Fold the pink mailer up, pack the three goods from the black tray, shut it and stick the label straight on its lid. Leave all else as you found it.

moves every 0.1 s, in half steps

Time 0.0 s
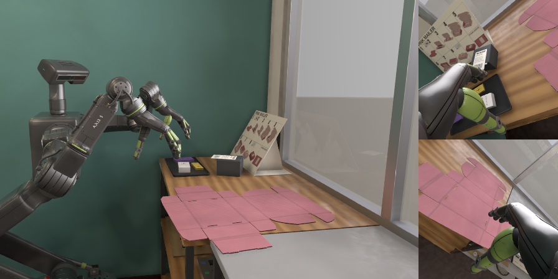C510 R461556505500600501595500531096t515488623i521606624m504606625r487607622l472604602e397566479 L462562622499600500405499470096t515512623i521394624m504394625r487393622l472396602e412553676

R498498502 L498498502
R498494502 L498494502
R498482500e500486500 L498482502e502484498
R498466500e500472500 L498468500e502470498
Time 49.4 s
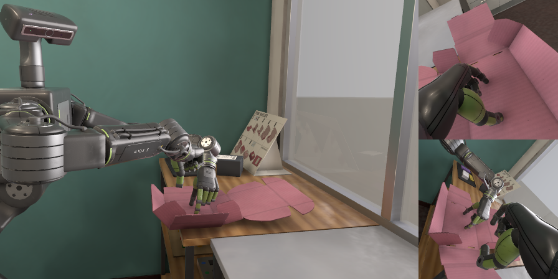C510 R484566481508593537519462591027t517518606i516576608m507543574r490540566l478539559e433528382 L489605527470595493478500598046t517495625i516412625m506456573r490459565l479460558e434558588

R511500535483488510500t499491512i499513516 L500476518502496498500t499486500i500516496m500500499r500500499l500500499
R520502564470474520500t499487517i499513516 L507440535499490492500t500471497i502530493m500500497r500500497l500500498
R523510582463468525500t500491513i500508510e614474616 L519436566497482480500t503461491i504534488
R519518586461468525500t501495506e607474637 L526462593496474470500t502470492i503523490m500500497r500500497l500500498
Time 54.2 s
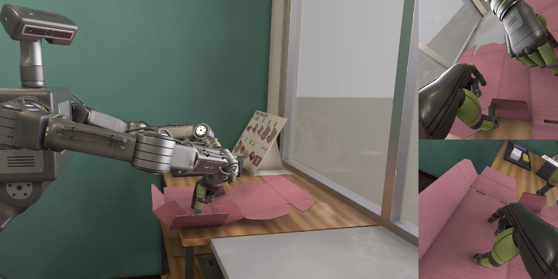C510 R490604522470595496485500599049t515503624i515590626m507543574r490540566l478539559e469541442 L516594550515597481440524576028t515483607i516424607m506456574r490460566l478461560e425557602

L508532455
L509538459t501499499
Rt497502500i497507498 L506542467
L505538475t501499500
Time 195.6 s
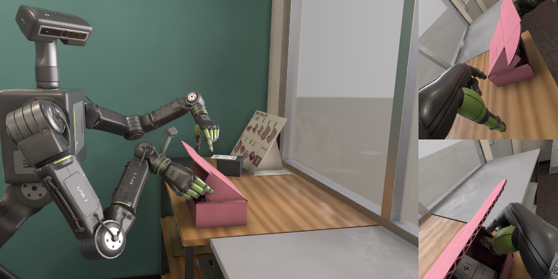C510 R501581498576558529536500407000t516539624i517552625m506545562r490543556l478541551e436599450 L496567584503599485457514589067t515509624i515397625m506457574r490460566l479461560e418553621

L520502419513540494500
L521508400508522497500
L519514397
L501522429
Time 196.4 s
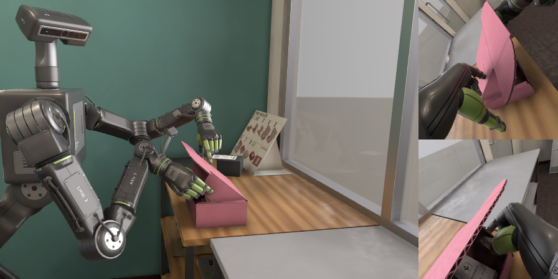C510 R501581498576558529536500407000t516539624i517552625m506545562r490543556l478541551e436599450 L497573562504599489471511595068t515509624i515397624m506457574r490460566l479461560e427557612

hold
Rt500506498i501495498
Rt500501500i500501500
Rt500498500i500502500
Rt500496500i500504500
Rt500493500i499507500m500500502r500499502l500499502 Li501501500
Rt500493500i499508500m500499507r501497503l501497503
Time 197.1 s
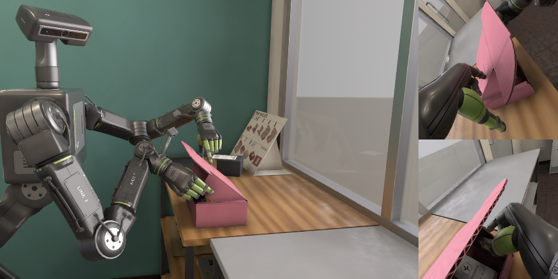C510 R501582498576558529536500407000t516536624i517555625m506545562r490543556l478541551e436599450 L497573562503599489471511595068t515509624i515397624m506457574r490460566l479461560e427557612

Rt500496500m500499505r500498506l501498505
Rm500499507r500499504 Li502502501
Rm500500505 Li502504501
Rm500500505r500500502l500500502 Li501506502
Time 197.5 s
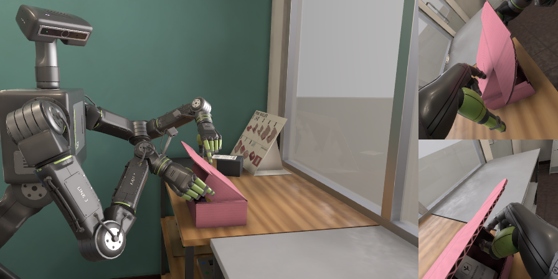C510 R501582498576558529536500407007t516531624i516563625m506543571r490541562l479539556e436599450 L497573562503599489471511595068t515509624i516397624m506457574r490460566l479461560e427557612

Rt499500500m500500502r500500502 Li501507502
Rm500500502r500500502l500500502 Li501508502
Rr500500502 Li501508502
Rr500500502l501500502 Li501508502
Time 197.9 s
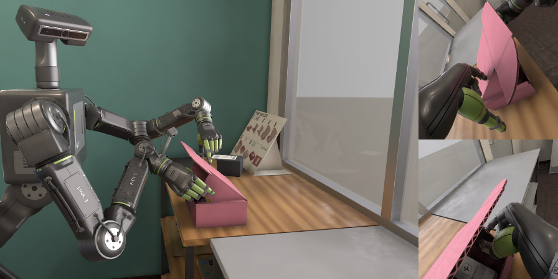C510 R501582498576558529536500407007t515531624i516563625m507543574r490541564l478539558e436599450 L497573562504599489471512595065t515509624i516401625m506457574r490460566l479461560e427557612

Rr500500502 Li501508502
R500498498
Li500507501
hold
R500498498 Li500505501
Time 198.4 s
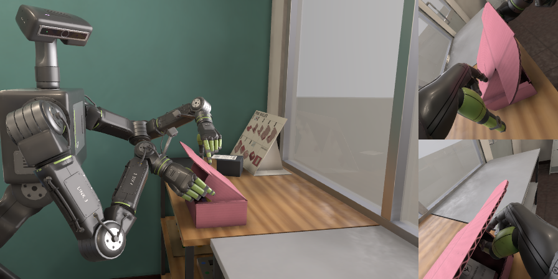C510 R501582498576558529536500407007t515531624i516563625m507544574r490541566l479539559e436599450 L497573562504599489471512595063t515509624i515406627m506457574r490460566l479461560e427557612

hold
Li501503501
R487492496
R472482490 Li501502500
R462476487e481508507 Li501501500
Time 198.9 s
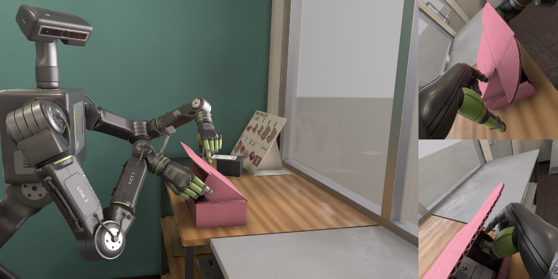C510 R499580497576558529536500407007t515531624i516563625m507544574r490541566l479539559e435599450 L497573562504599489471512595063t515509624i515406627m506457574r490460566l479461560e427557612

R460476485e464514519
R475482463500488500500e463516479 Li501500500
R499490432498470502500e466512414
R526500406497458504500e459504374
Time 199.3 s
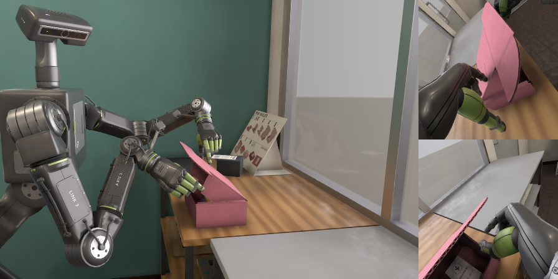C510 R494576490572559537546500411007t515531624i516563625m507544574r490541566l479539559e428602443 L497573563503599489471512595064t515509624i515404626m506457574r490460566l479461560e427557612

R547508397495454507500
R550508393493456509500
R540500390489462509500
R523494416491474507500e485446389
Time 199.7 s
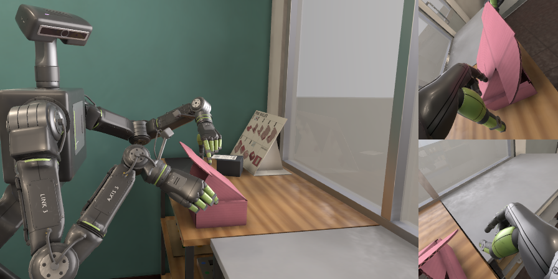C510 R502578470555564554570500428007t515531624i516563625m507544574r490541566l479539559e421594411 L497573562503599489471511595063t515509624i515406626m506457574r490460566l479461560e427557612

R507494463e495472450
R501496492
Li502500500
hold
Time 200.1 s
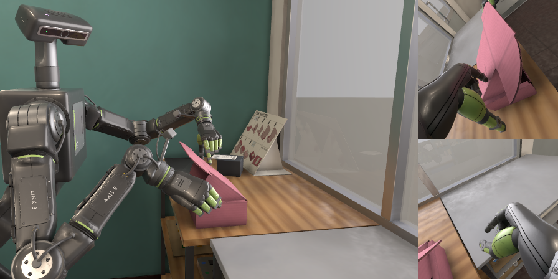C510 R503577462549567556575500434007t515531624i516563625m507544574r490541566l479539559e420591404 L497573562503599489471511595063t515509624i515406626m506457574r490460566l479461560e427557612

hold
Li501502501
R501494496496496503500t500491500i499509500
R516476484481478511500t500479500i499521500 L494502499502500502500
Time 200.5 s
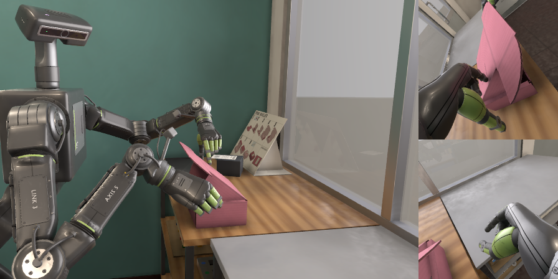C510 R504577462546569556578499437013t515527624i515567625m507544574r490541566l479539559e421590404 L497573562503599489471511595063t515509624i516406627m506457574r490460566l479461560e427557612

R526460470468458516500t500469500i499531500 L490506499504500501500
R520462471467446510500t500469500i500532500 L488508502504500501500
R509472479474440499500 L488508502504500501500i500501500
R500480488479438491500t501489499 L486508502504498501500
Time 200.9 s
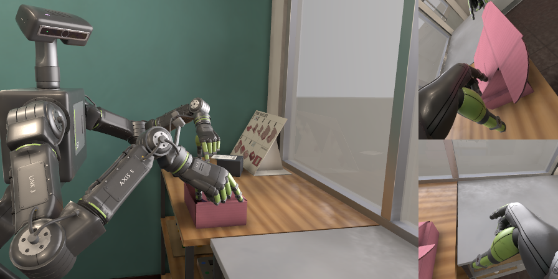C510 R507570456520583551596493474065t515493624i515602625m506544574r490541566l479539559e429574391 L495574562502600492470508595064t515509624i515404626m506457574r490460566l479461560e426558613

R493486493484438486500 L486508502506498501500i500501500
R491492495488436483500 L488508500510500503500
R490496497488436483500e485476478 L488508500513500506500
R490498499490436483500e497486490 L487506496519498508500
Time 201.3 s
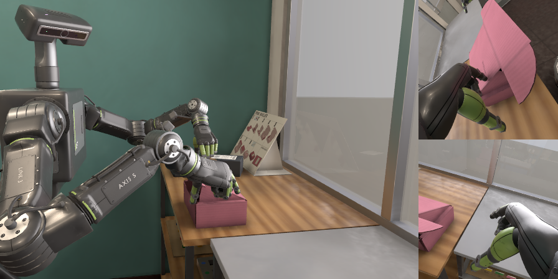C510 R504569455506587548595481523068t515491624i515603624m506544574r490541566l479539559e425566384 L493576562499600500468500595065t515510624i515402626m506457574r490460566l479461560e425557613

R488498502491436481500e506492499 L489504493521496509500
R486498502491436481500e515498504 L489504493518488514500i502504501
R484500502492436483500e526502513 L487504496512482517500e510486499
R484498504493436481500 L487502496504478516500i502505501
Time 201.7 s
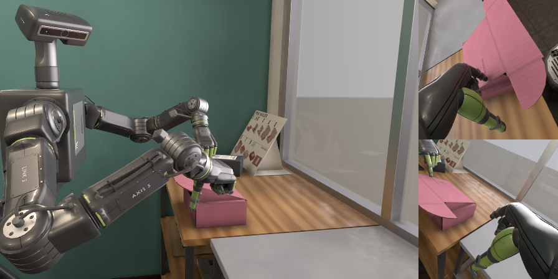C510 R502569455495590543570472566068t515491624i515603624m506544574r490541566l479539559e428565384 L490577561489599511460485590064t515509624i516404626m506457574r490460566l479461560e428554612

R485498506493436481500 L488500498500476514500i501504501
R485498506491436481500 L488500500498474512500
R484498504491436481500 L488500500498474512500
R482498504494436483500 L490500497498474514500
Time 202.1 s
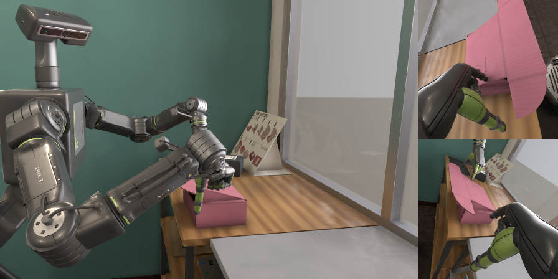C510 R498569456489593534526469591068t515491624i515603624m506544574r490541566l479539559e437566390 L488577560477597506444482581064t515509624i516404626m506457574r490460566l479461560e427554613

R482498504494434483500 L488502498498474514500
R482498504493436481500 L488502498498476512500
R483498506491436481500 L488500500498474512500i500503500
R483498506491436481500e545470522 L488500500498474514500
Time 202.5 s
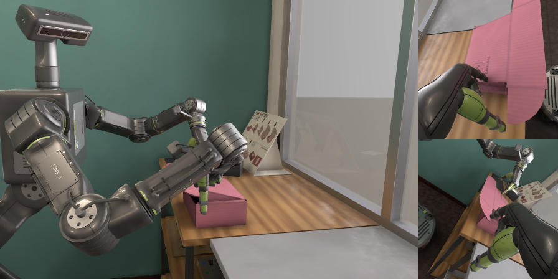C510 R495570456489596524475474593068t515491624i515603624m506544574r490541566l479539559e448564397 L486577559467594498431477569064t515509624i516405626m506457574r490460566l479461560e426555614

R484498504494442485500e535458507 L488502500498478512500
R490498499497466490500e518472502 L492502499499488508500
L496500501500496502500
Li500504501
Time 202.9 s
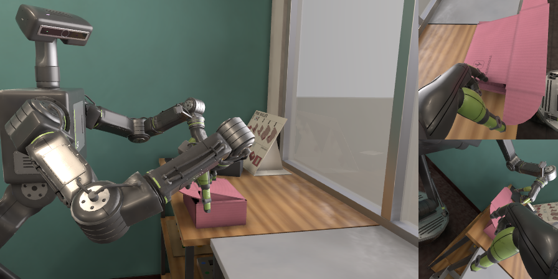C510 R493570456490598519454478586068t515491624i515603624m506544574r490541566l479539559e453559398 L485577559463593495427475563064t515509624i516405626m506457574r490460566l479461560e426555614

hold
R498498502 Li500505501
hold
R497498504 Li499505501
Li499504501
hold
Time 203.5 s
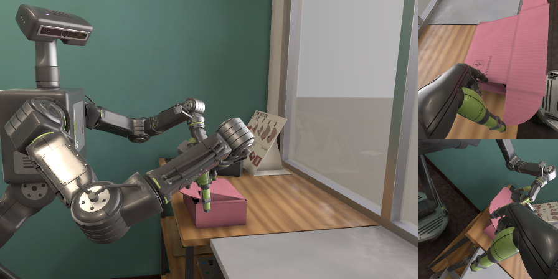C510 R493570456490598519454478586068t515491624i515603624m506544574r490541566l479539559e453559398 L485577559463593495427475563063t515509624i516407627m506457574r490460566l479461560e426555614

L496500501
R498498502 Li500502500
Li500501500
R492498529498500498500e506494503 L496500501500494502500i500500499
R479498573494498497500e518492516 L494502499500484500500i500499500
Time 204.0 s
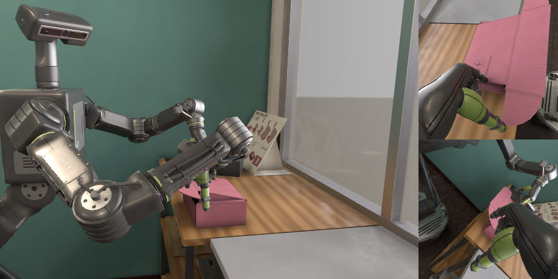C510 R492570461490598518454480587068t515491624i515603624m506544574r490541566l479539559e453558398 L484577559463593493425474560063t515509624i515407626m506457574r490460566l479461560e426555614

R473498600494496497500e529502537 L494504499497480496500
R474498606494496497500 L496506501495480491500
R475502602493498495500 L496510501492482487500
R476504592495498495500 L496510501492486483500i500498499
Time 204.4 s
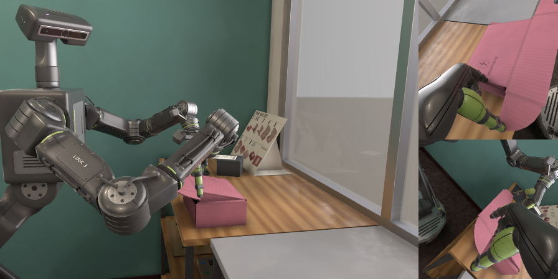C510 R488571483493599512451486586068t515491624i515603624m506544574r490541566l479539559e461560409 L484579558472595484415483550063t515509624i515407627m506457574r490460566l479461560e420558617

R477510570502498500500 L494510501491490481500i500497499
R481518543508502503500 L494510499489490481500i500496499
R488522518517504508500 L494510497489490481500
R494520503526504515500 L493510495491490479500
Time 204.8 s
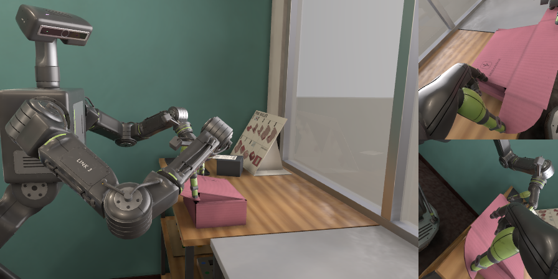C510 R484575492489597520453477585068t515490624i515603624m506544574r490541566l479539559e461564414 L483582558487596475410499544065t515510624i515404626m506457574r490460566l479461560e411561621

R498520498531506518500 L495510495491488479500
R496520501533506518500 L495510495491486481500i500497500
R496514501524504513500t499501500 L496506497494490487500t501498501i500495499
R496506501511502505500 Li500495499
